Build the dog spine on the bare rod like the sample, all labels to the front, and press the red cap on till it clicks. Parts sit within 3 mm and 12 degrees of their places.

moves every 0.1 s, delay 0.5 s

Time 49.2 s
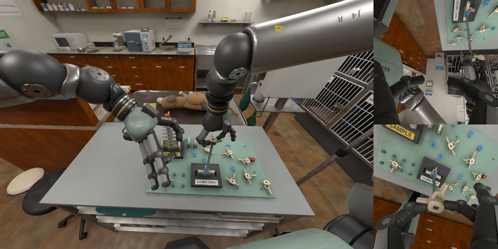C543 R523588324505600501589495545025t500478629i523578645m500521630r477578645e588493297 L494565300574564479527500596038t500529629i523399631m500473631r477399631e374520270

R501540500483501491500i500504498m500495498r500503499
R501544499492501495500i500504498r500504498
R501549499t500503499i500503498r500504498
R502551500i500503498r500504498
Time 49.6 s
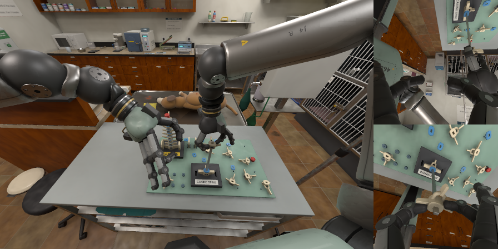C543 R523596324515597482590495544025t500478629i523577645m500520630r477578645e577497305 L494565300574564479527500596038t500529629i523399631m500473631r477399631e374520270

R502549500i500503499m500495498
R501542500i500503499
R500531500t500502499i500501500m500497499e498529510
R500516499t500501500i500499500m500499500e501521507
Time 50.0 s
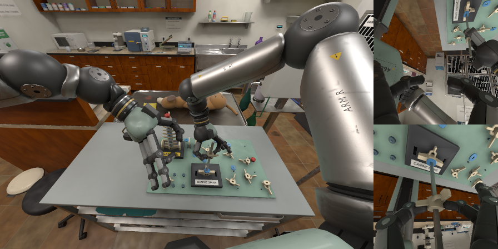C543 R524613323527586456590494544025t500477629i523581644m500520630r477581644e558509317 L494565300574564479527500596038t500529629i523399631m500473631r477399631e375520270

R501505499t500499500i500498501m500501500r500499500
hold
Rt500499500i500499500m500501500
Rt500499500m500501500
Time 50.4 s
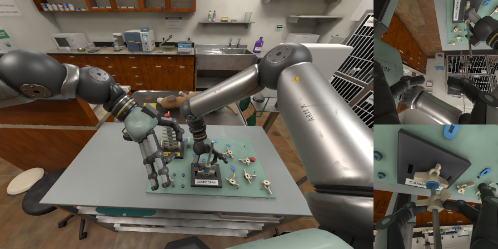C543 R524635323527586456590495544025t500477629i523585642m500520630r477584642e555523323 L494565300574564479527500596038t500529629i523399631m500473631r477399631e374520270

R501499499499500500500t500497500m500503500
Rt500492501i500507496m500507500r500507497
Rt500491500i500513492r500510494
Rt500495499i500515491r500512492
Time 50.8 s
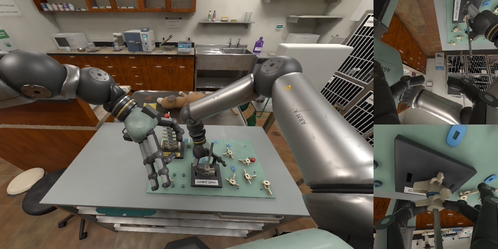C543 R523639323527586456590495544028t500476630i523584642m500521630r477583642e556528325 L494565300574564479527500596038t500529629i523399631m500473631r477399631e374520270

Rt500499499i500513491r500512491
Ri500508494
Ri500504496r500507495
Ri500503497r500504497
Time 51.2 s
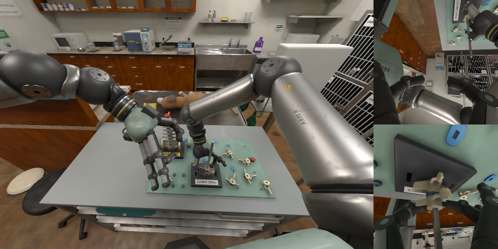C543 R524639323527585455590495544033t500473630i523584642m500524630r477584642e556528325 L494565300574564479527500596038t500529629i523399631m500473631r477399631e374520270

hold
hold
R501486499 L518499499502493507500
R501474501500501500500 L534499499503487513500
